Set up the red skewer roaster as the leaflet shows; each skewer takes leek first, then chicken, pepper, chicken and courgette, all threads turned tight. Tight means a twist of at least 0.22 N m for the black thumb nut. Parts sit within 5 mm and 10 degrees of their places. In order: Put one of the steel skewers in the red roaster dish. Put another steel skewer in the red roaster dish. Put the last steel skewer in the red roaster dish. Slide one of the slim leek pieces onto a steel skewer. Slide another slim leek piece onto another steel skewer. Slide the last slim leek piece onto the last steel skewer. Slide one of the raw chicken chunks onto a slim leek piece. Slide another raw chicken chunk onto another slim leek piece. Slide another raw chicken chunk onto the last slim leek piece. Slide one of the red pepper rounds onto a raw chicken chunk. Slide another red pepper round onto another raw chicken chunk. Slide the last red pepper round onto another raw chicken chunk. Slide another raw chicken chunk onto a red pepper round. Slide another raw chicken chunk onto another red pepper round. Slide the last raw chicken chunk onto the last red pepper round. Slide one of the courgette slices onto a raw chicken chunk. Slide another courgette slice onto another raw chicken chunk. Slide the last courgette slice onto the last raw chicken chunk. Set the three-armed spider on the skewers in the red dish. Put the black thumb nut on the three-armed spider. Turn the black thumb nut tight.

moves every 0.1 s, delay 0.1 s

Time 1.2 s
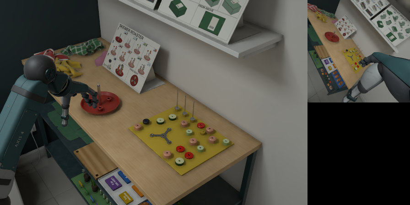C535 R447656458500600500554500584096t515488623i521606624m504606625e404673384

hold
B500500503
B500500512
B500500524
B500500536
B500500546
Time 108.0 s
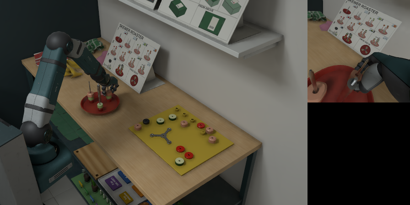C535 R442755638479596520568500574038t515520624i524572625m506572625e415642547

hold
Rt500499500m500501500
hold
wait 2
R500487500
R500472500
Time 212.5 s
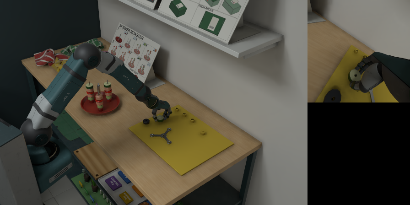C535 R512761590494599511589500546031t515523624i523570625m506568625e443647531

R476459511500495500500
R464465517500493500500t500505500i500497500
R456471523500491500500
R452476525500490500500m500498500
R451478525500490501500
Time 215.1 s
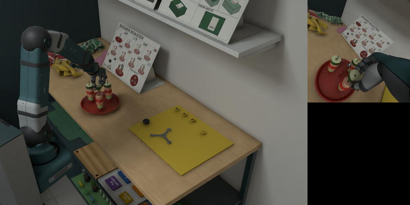C535 R434731616489599506550500587031t515523625i524570625m506568625e404626520

R501516500500500500500
R500519500
R500518500
R500514500t501504499m500499500
R500508500t500501500i500499500
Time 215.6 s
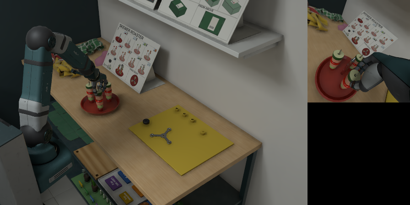C535 R434740616489599506550500587031t515523625i524570625m506568625e406628526

Rt500499500i500501500m500501500
Rt500497500i500503500m500503500
Rt500495500i500505500m500505500
Rt500492500i500508500m500510500
Rt500495500i500505500m500508500
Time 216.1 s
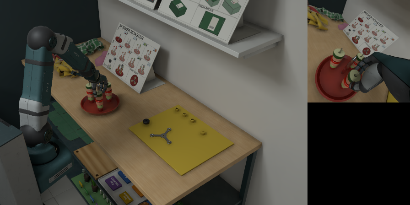C535 R434741616489599506550500587040t515519625i524575625m506572626e406628526

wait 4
Rt501500500
hold
hold
hold
R500487499
R502473499t500505500i500495500m500495500
R511463497500502499500t500510499m500495499
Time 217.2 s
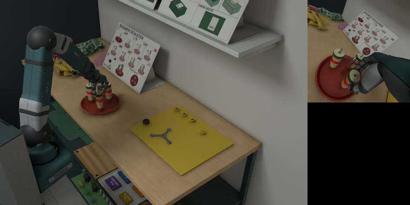C535 R434738616489599506550500587048t515515625i524578625m506578626e405627523

R523464495499504499500t500505500m500496500
R537478492499506499500t500508500i500491500m500491500
R548495488499508498500t500509498i499494499m500495499
R552507484499509498500t500503500i500496500m500496500
R552512479498509498500t500510500i500489500m500489500
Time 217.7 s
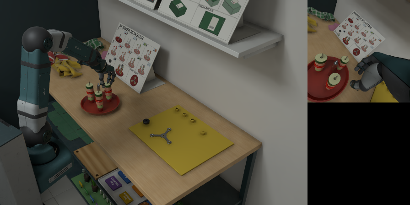C535 R448726612492599506557499582027t515527624i524568625m506569625e406625518

R550514474498509498500t500506499i500496499m500496499
R548515470499509498500t500502500i500496500m500497500
R546517467499509498500t500502500i500496500m500496500
R546517466499509498500t500501501i500497501m500497501
R545517466498509498500t500503500i500496500m500496500
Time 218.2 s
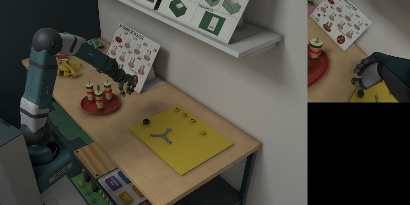C535 R472733600495600505569500572014t515533624i524561625m506562625e414627519

R545517466498509498500t500507498i499495499m500496499
R545517466498509498500t502520492i498489496m500490495
R546517466498509498500t500503499i500498499m500498499
R546517466498509498500t501508497i499496498m500496498
R545518466498508499500t500500501i500499500m500501501
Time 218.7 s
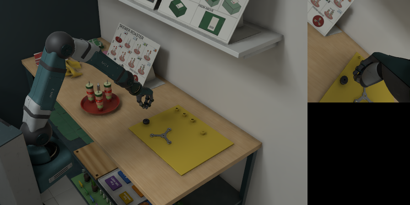C535 R495742583498600503580500560000t516544621i523553624m506553623e425631520

R542520468498507499500t499492503i501504501m500504502
R537524472499506499500t499492503
R525526480500505499500
R514525488500502499500
R505516494
